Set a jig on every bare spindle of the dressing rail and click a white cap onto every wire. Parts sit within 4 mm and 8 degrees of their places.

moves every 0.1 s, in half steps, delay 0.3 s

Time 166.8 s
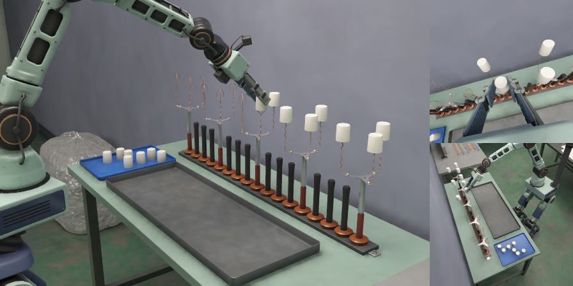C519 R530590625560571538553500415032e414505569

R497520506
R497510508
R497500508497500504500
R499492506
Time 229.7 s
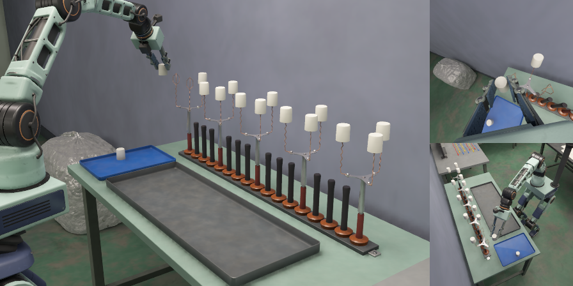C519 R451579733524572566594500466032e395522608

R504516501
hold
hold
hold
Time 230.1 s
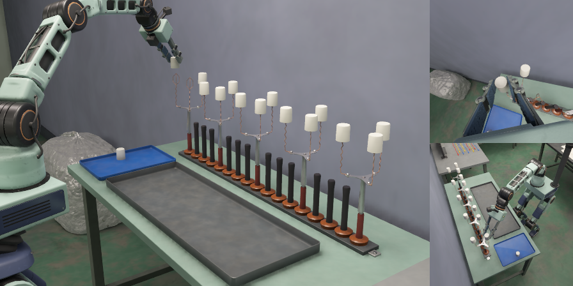C519 R460576736533571562588500453032e396529615

hold
R498512500502502500500
R498526498504502501500
R496538497
R496542497
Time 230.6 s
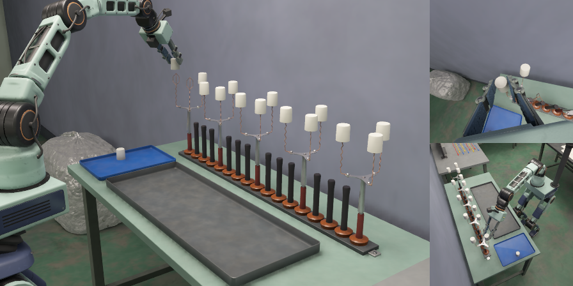C519 R460577736533571562588499453032e396529615

R495544495
R493542493
R495532495
R498528498500500500500
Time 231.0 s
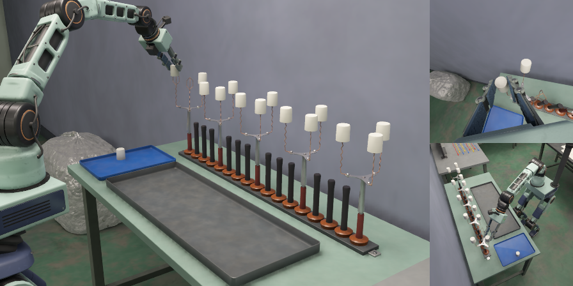C519 R459584735534570563588501452032e395528614

R500526500
R503530496
R505530497
R507526497
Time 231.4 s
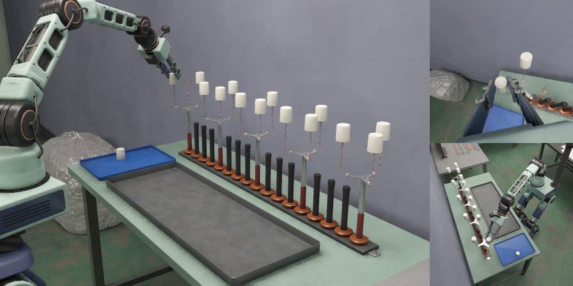C519 R458591735534569564588501453032e394527614

R507514497
R507502497
R507492497
R506486499
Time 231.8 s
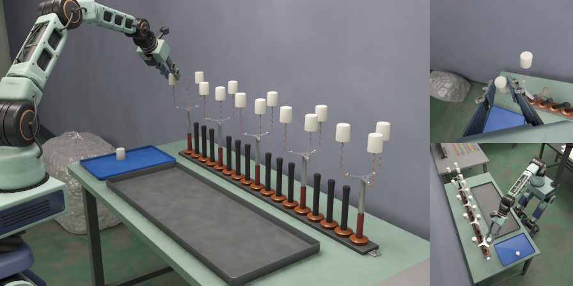C519 R457591735534568565588501453032e394527614

hold
R500494500
R500498500
hold
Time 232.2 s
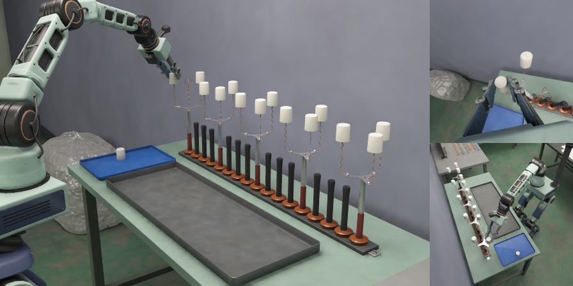C519 R458590734533570563588501452032e394527614

hold
hold
R500506500502506498500
R500512498502510498514
R500510498502506498500
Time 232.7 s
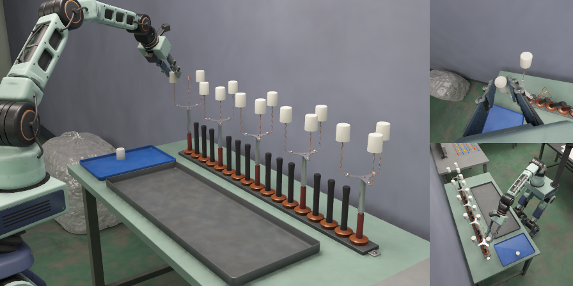C519 R458589734533570563588501452032e394527614

hold
R500500500500500498500
hold
hold
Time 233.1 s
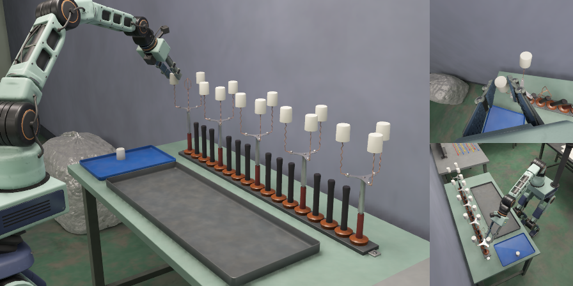C519 R458591734537569563586501449039e392527614

hold
R493486491
R485470479
R468454462500496500500e474454461
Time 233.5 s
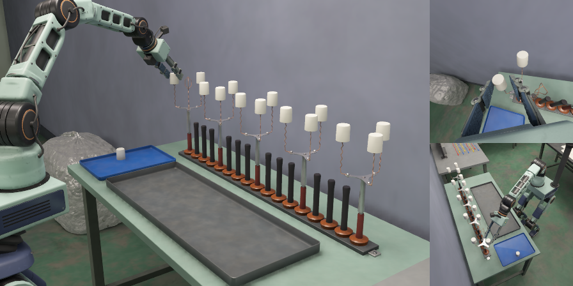C519 R459591734537568563586501449046e391527614

R451458453498490500500e474444447
R436496461498482502500e488452449
R429546476498476502497
R431578488498478500500
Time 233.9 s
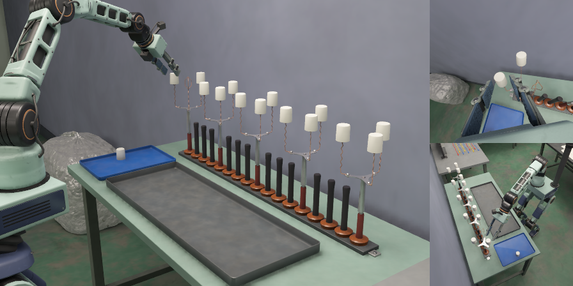C519 R455585730536568563586501450046e388521610

R436582495498486500500
R436582497498488502500
R436582497498490502500
R436580495498490500500
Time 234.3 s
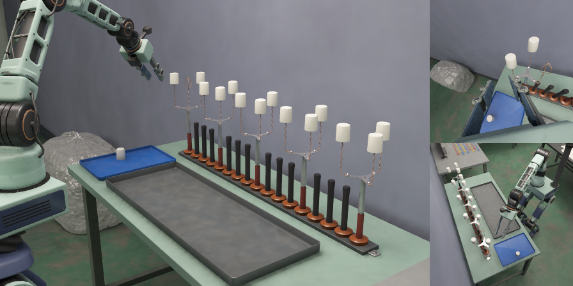C519 R440592724527569567593500463043e387514602

R430582494498490502500
R432582493498490502500
R436580493500490500500
R440584494500492500500
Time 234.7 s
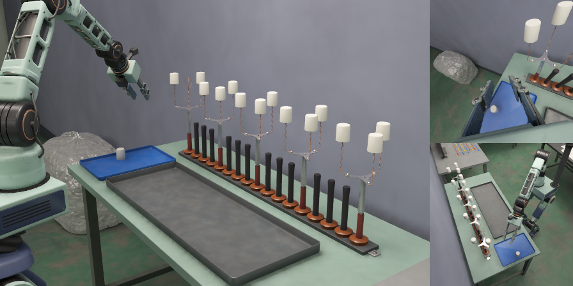C519 R426610723521570568596499471043e387516604

R448588493498492502500
R460588495
R476584496500496500500
R488564498
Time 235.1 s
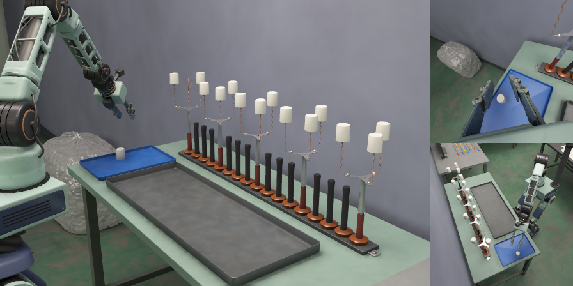C519 R412628722517570569597499477043e386521610

R498538500
R500516500
hold
hold
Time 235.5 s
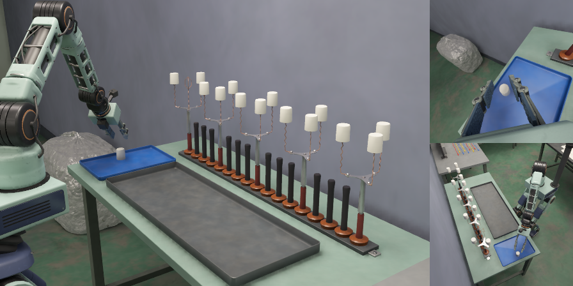C519 R406646721514571569598499480043e388530617

hold
hold
R499510504500498502500
R499524508
R501538504
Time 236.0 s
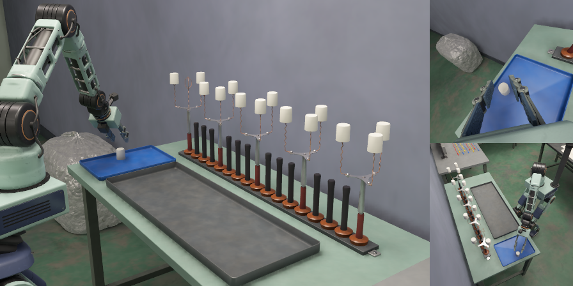C519 R406648721514571569598500481043e389531618

R498542502
R500536502
R500528500
R500522498
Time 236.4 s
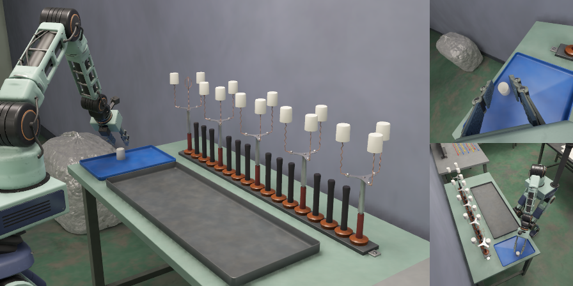C519 R406653722513571569598500481043e391535620

R500516500
R500510500
hold
hold
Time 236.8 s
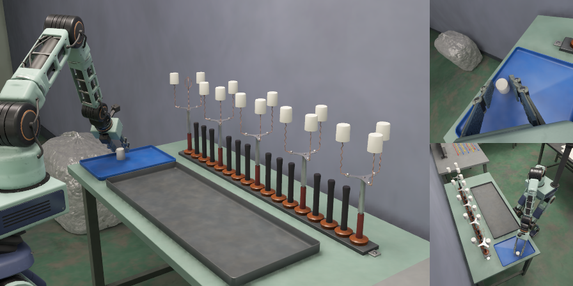C519 R405660723513571569598500482043e393539623

R502500500500500500460
R502500500500500500460
R500500500500500500460
R500500500500500500463
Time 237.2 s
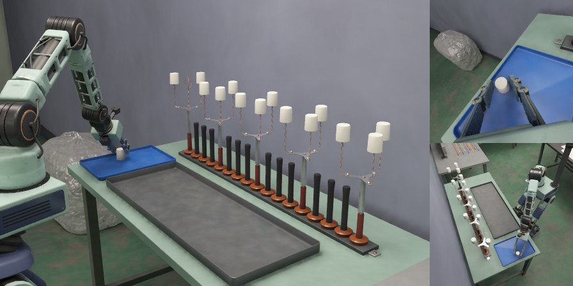C519 R405661723513571569598500482043e393540623

R500500500
hold
hold
hold
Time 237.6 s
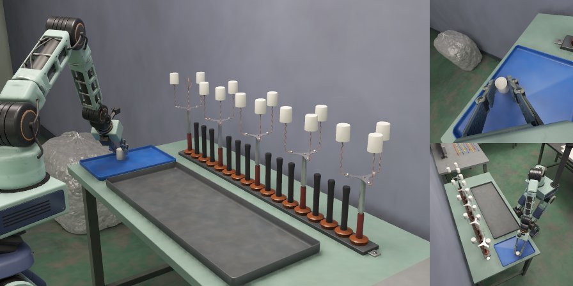C519 R406661723513571569598500482031e393540623

R500480500
R500456500
R504426501
R510404500498502500500
R523394498498504500500
R537398498500506500500
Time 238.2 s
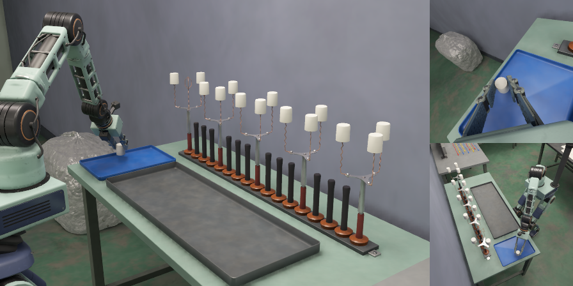C519 R406654722513571569598500482031e392537621

R551406496500510500500
R563408496500512500500
R570414495500512500500
R578418495500512498500
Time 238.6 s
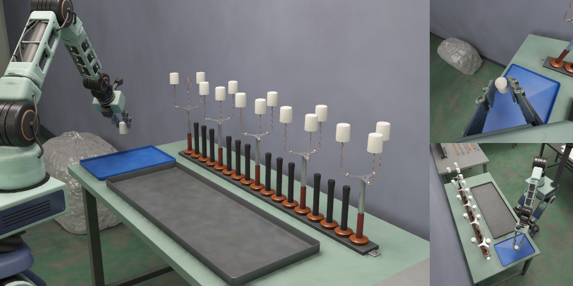C519 R412632722515571569597500478031e389524612

R578420493500512498500
R578420493500512500500
R578420495500510500500
R578420495500510498500
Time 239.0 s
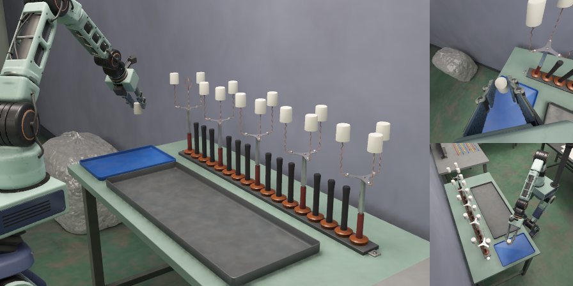C519 R428613720522571567595500469031e388516605

R578420495500510498500
R576422494500510500500
R578424493500508500500e515500496
R578426493502508498500
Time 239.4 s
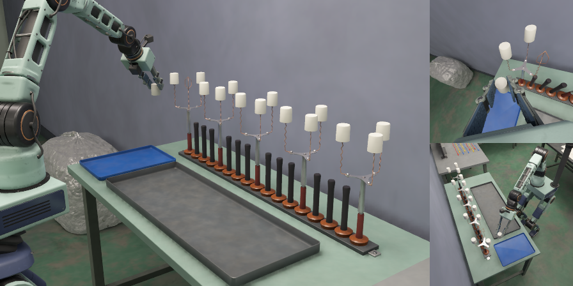C519 R445595719527571565592500462031e390513600

R580436495502508498500
R578452495500508500500
R551486496500506500500
R521514497
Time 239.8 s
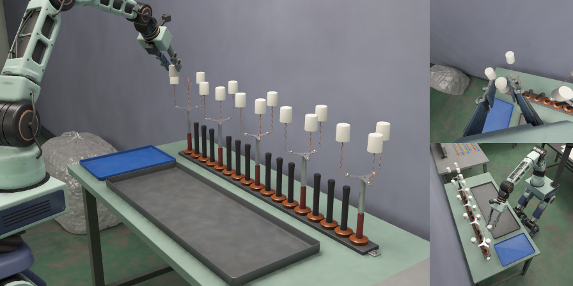C519 R462578717531571563590500456031e394513599

R504518501
hold
hold
hold
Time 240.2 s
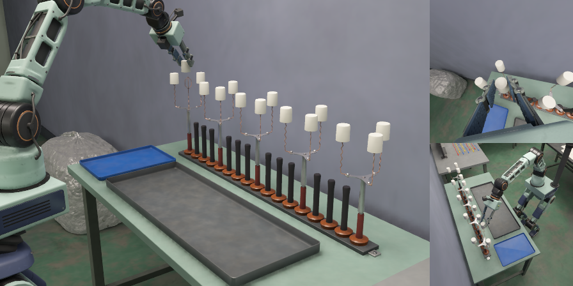C519 R471576716533571562588500453031e399516601

hold
R504512499
R507524497
R507536497
R503542494
R497544491
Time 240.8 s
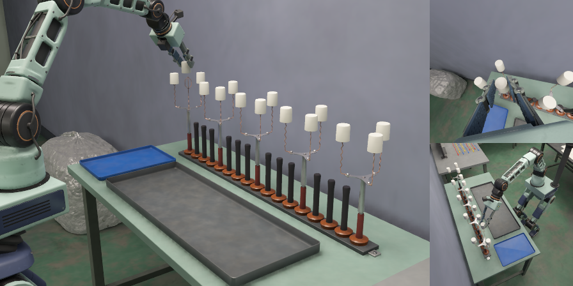C519 R472577716534571562588500453031e399516601

R497540491
R499532494
R501528496
R498526498
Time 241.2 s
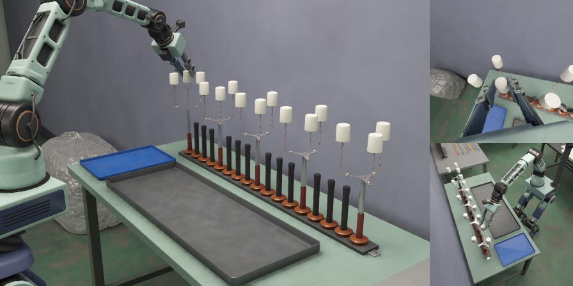C519 R472586715533571562588500453031e400517601

R496526499
R497526504
R497522504
R497512506
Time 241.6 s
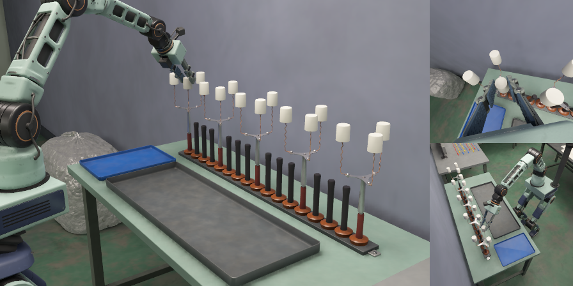C519 R473591713534570563588500453031e401517601

R497500506
R497492504
R500486502
R500486500
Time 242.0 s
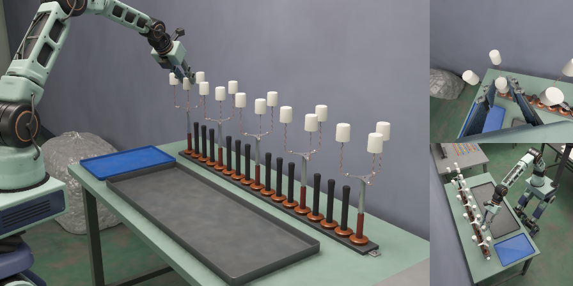C519 R472591713534570563588500453031e401517601

hold
hold
hold
hold
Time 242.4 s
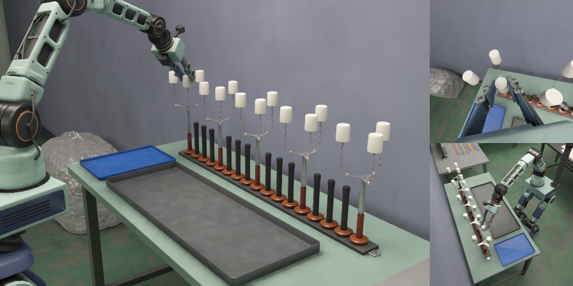C519 R472589713533571562588500453031e401517601

R498506500
R498512500502502500500
R500512500
R500504502500500500514
hold
R500500500
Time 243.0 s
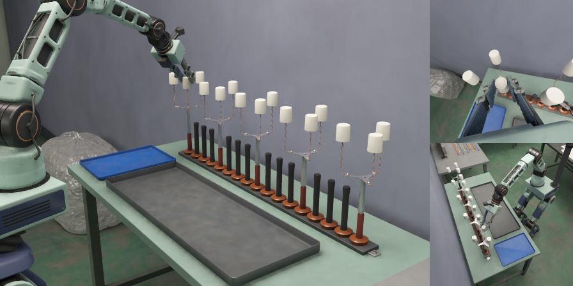C519 R472591713534570562588500452031e401516601

hold
hold
hold
R494484489
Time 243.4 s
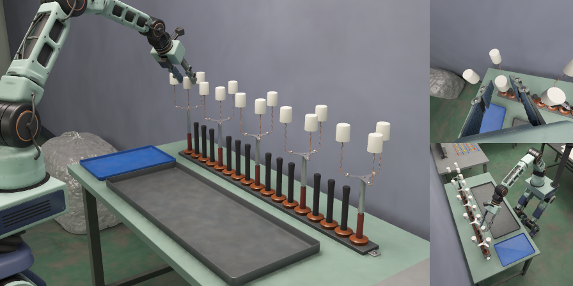C519 R472591714534571562588500452046e401517601

R486466477
R472442459
R459432444500500500524
R446432434
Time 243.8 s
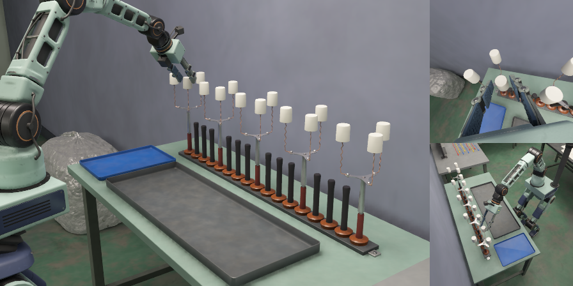C519 R471589712534571562588500452046e400516600

R440444435
R448462449
R461476465
R483490483
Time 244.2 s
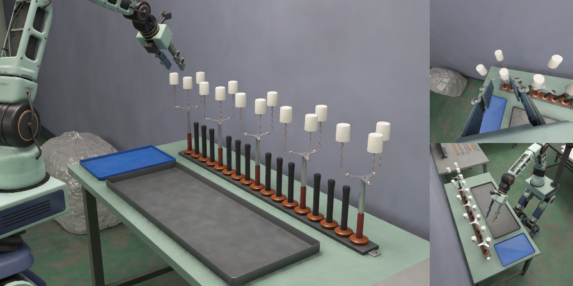C519 R461575700534570563588500452046e392505587

R495498495498500502500
hold
hold
hold
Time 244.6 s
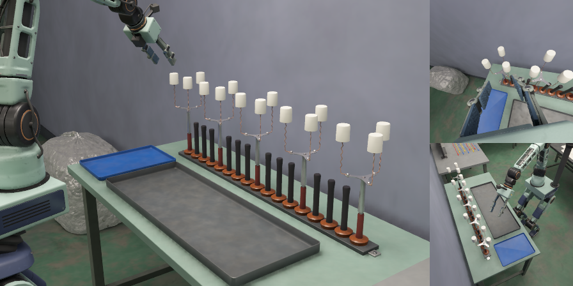C519 R454570693534570563588500452064e386500577

hold
hold
hold
hold
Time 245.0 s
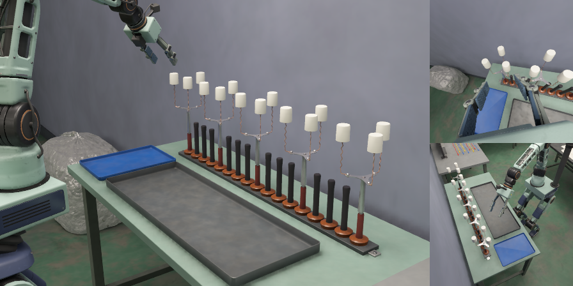C519 R454570693534571562588500452070e386500577

hold
hold
hold
hold
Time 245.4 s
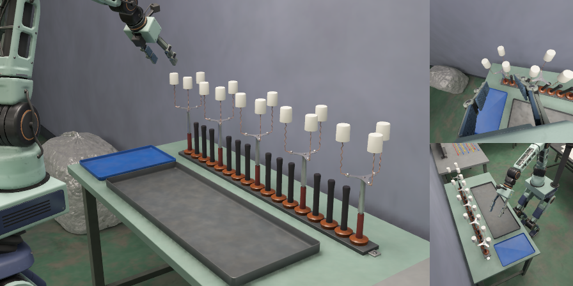C519 R454570693534571562588500452070e386500577

hold
hold
hold
hold
